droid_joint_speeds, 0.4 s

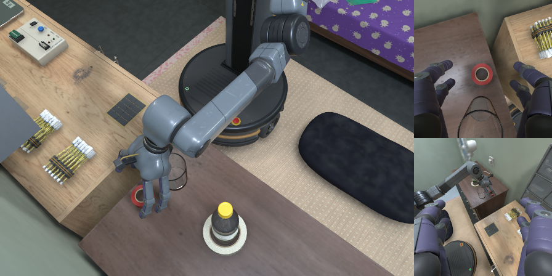R joints 47 35 -15 111 -97 89 -99, 580 -41 449, 35 73 -58, 87 -49 -9, 151, tips 22 -87 176, 22 87 176, -22 87 176, -22 -87 176. L joints 41 27 -11 64 -142 78 -112, 832 316 72, 43 -15 -89, -33 -95 0, 125, tips 22 73 176, 22 -72 176, -22 -73 176, -22 72 176. Torso joints 685. Camera 938 684 916, -34 -33 -88, -64 77 -4

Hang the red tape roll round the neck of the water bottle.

[0.00, 0.00, 0.00, 0.00, 0.00, 0.00, 0.00, 0.00, 0.000, 0.000, 0.000, 0.000, 0.000, 0.000, 0.000, 0.000, 0.000, 0.000, 0.000, 0.000, 0.02, -0.02, -0.01, -0.06, -0.01, -0.04, -0.02, 0.29, 0.000, -0.029, 0.000, 0.000, 0.026, 0.000, 0.000, 0.026, -0.002, 0.000, -0.026, 0.000, 0.000]
